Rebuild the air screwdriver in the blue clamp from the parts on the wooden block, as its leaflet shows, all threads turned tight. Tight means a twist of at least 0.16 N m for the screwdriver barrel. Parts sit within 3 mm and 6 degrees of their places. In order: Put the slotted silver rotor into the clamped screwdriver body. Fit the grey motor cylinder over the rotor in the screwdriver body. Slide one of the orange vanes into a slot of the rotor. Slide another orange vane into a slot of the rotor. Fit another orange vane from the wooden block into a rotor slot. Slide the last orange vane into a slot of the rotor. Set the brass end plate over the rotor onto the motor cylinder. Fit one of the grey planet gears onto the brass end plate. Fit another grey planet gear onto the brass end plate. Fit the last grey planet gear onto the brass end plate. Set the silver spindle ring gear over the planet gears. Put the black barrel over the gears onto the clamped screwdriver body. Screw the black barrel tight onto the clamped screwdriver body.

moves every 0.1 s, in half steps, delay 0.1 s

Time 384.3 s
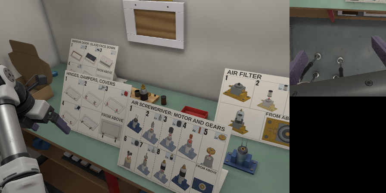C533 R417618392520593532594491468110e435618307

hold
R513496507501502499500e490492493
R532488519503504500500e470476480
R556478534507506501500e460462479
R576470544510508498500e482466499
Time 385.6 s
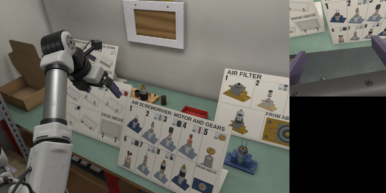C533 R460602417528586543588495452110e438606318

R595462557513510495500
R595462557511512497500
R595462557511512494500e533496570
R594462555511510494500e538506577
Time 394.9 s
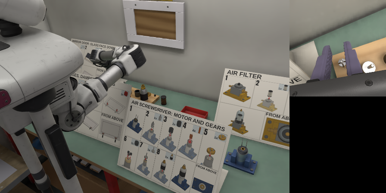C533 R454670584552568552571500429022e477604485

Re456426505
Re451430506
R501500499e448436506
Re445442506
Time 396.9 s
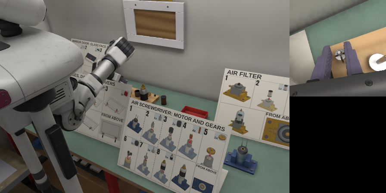C533 R453688585552568552571500429022e466600492

R500500500500500500478
hold
hold
hold
hold
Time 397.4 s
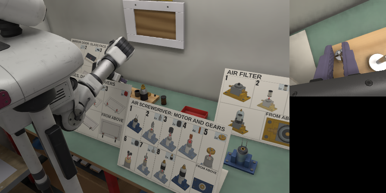C533 R452688585552568552571500429008e466600492

hold
hold
hold
R501478499500502500500e513500493
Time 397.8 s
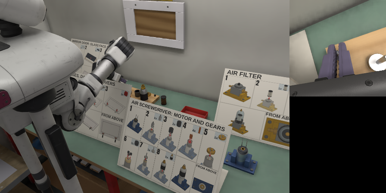C533 R453688585552568552571500429006e466600492

R503456494500504500500e521498487
R515432481500512500500e536496474
R529418467500518500500e534476467
R543412455500522500500e540470458
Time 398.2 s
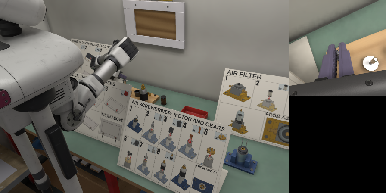C533 R455678582555568549567500425006e470599489

R548412446500522500500e544474454
R554418441500522500500e552492450
R556424438500522500500e547486448
R562438432500524500500e549498445
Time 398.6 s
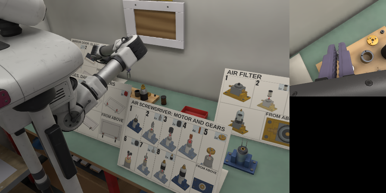C533 R465660571561568540554501416006e480594480

R569448425499524499500e548496441
R574466419499524499500
R575480414500524500500
R575492412500524500500
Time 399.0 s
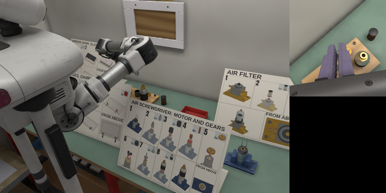C533 R479651555567568529540500408006e490592467

R577498413499522499500
R577500413499522499500
R574502413500524500500
R574504413500524500500
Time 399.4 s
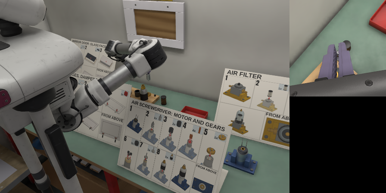C533 R495650537571568518524500403006e497590452

R575504412500522500500
R575504412500522500500
R574506413500524500500
R574506413499524499500
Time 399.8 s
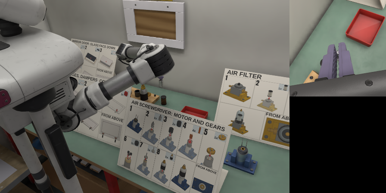C533 R511651518573568507508501400006e502589436

R574506413497522500500
R574504413500522500500e509514426
R573504415500522500500e511526425
R573506415500522500500e507524429
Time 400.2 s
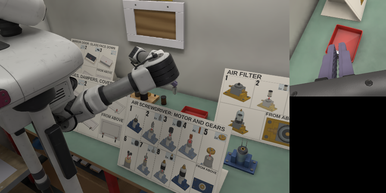C533 R527652500573568494492500400006e504590420

R573506415500522500500
R571506413500522500500
R571506413500522500500
R574506413500524500500
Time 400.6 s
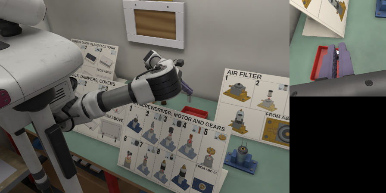C533 R542654482571569483476500403006e505593406

R574504413500524500500
R573504415499522499500
R570504415499522499500
R571506413500522500500
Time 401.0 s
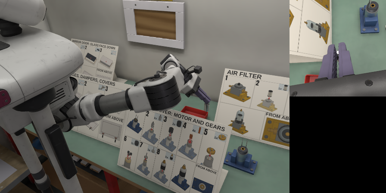C533 R557655464567568471460500408006e503594395

R571506413500522500500
R571506416501522499500
R571504416501522499500
R570504417500522500500
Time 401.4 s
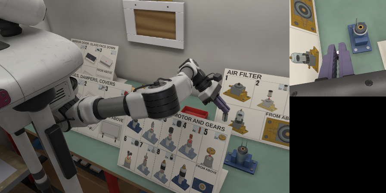C533 R572656446561569461446500416006e501596388

R566504422499520499500
R551504438499516499500
R536502457500510500500
R518500478
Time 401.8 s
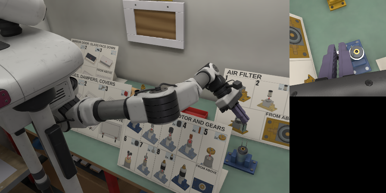C533 R585657431555569453435500424006e501599386

R507498493500502500500
hold
hold
R491502486
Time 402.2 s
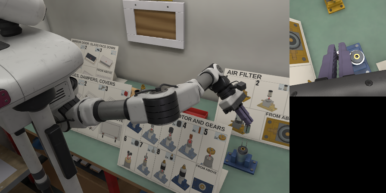C533 R586657429554569452434500425006e501600386

R482504469500500497500
R478508460
R479516464
R487532476
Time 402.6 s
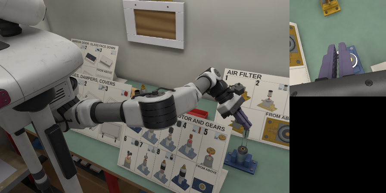C533 R583659423555568452434501425006e499599380

R495544490
R500544500
R500538500
R500522500500498500500
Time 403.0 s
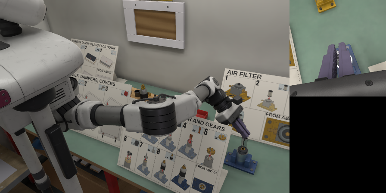C533 R582667421555568452434501425006e499603378

R500508500
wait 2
R500502500
R500506500
R500510500
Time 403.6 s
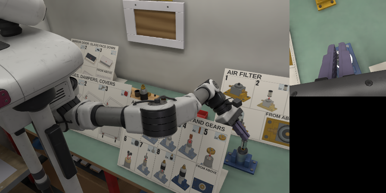C533 R582669421556568452434501425006e499604378

R499512501
R499512501
R500512500
R500508500
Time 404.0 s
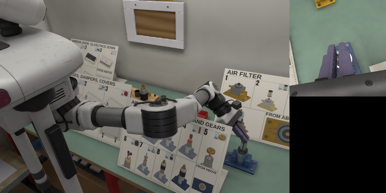C533 R582672421555568452434500425006e499606378

hold
hold
R500502500500500500510
R500500500500500500508
hold
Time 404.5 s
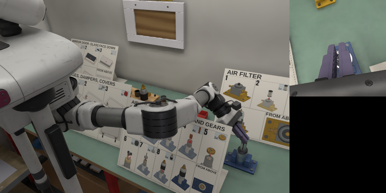C533 R582672421556568452434501425006e499606378

hold
hold
hold
hold
R500474503
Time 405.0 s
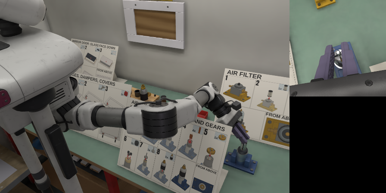C533 R582672421556568452434501425014e499606378

R493450510500498500534
R471450536500496500500
R447472565501494501500e503472523
R436488585500494500500e511482532
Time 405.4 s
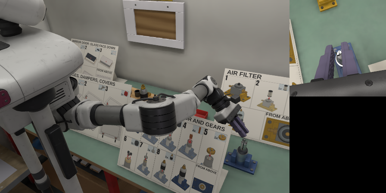C533 R580665424556568453435501424014e499602378

R432496590499492501500e515492539
R429500590499492501500e517498541
R429502590501494501500e518500548
R429502590501494501500
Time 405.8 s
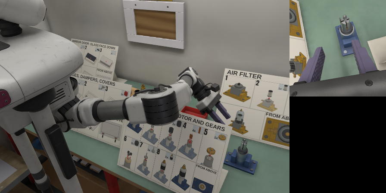C533 R565663442559568456440500420048e501599386

R429502590499492501500
R429502590499492501500
R430502591501494501500
R430500591501494501500e511488582
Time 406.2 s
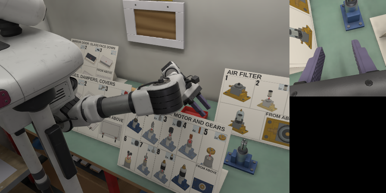C533 R550663461561568459444500417048e505600398

R429500590500492500500e504474589
R429500590500492500500
R429502590500492503500
R432502590500494503500e491484596
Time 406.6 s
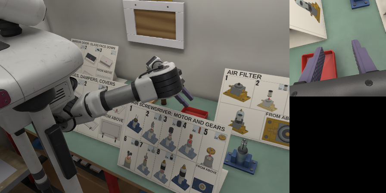C533 R535663480563569463449501414048e507597415

R430502591500494500500e486480599
R430498591500492500500e484496595
R429502590501492501500
R430504591501492501500e473500596
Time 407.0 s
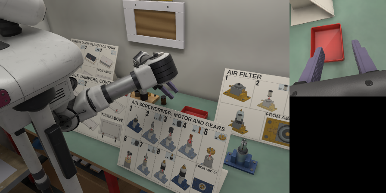C533 R520664499564569466453500412048e505596436

R429504593500492500500e462488599
R429502593500492500500e459496596
R429504590501492501500
R430506588501492501500e453506588
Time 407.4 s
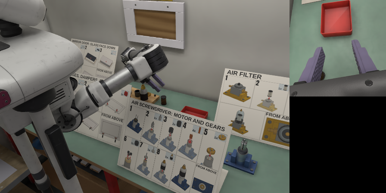C533 R505664518565569470458500409048e497595456

R430510591500492500500e440498589
R430512591500492500500
R430516591501492501500
R432526587501492501500
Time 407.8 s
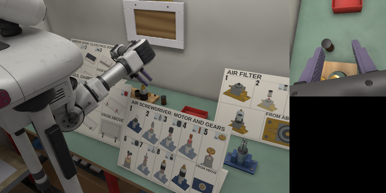C533 R491666537567570473463500407048e486597474

R437540581501492501500e430526574
R449566565500492500500e437532561
R463582548501492499500e452542545
R477580530501494501500
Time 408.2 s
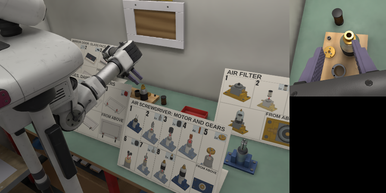C533 R477675554567570477468500405048e472604489

R485560522501494501500
R493532513
hold
hold
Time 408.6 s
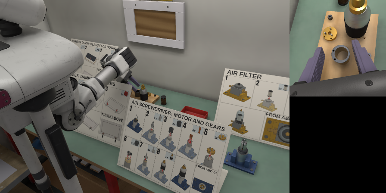C533 R474687559568570480471500404048e467612494

hold
R503516497
R503530497
R503536497
